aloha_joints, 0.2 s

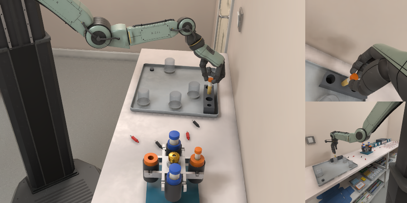R joints -65 36 62 -17 -65 29, 425 646 124, 0 0 -100, 78 62 0, 14, tips 20 38 148, 31 71 150, 8 71 150, -13 49 78. Torso joints 816. Base. Camera 1317 -233 883, -68 44 -58, 54 84 0
[-1.130, 0.630, 1.077, -0.298, -1.134, 0.505, 0.12, 0.020, 0.038, 0.148, 0.031, 0.071, 0.150, 0.008, 0.071, 0.150, -0.013, 0.049, 0.078, 0.816, 0.000, 0.000, 0.000]

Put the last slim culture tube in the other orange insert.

[-1.130, 0.631, 1.116, -0.293, -1.172, 0.492, 0.00, 0.021, 0.050, 0.145, 0.030, 0.065, 0.148, 0.007, 0.064, 0.148, -0.013, 0.049, 0.074, 0.817, 0.000, 0.000, 0.000]
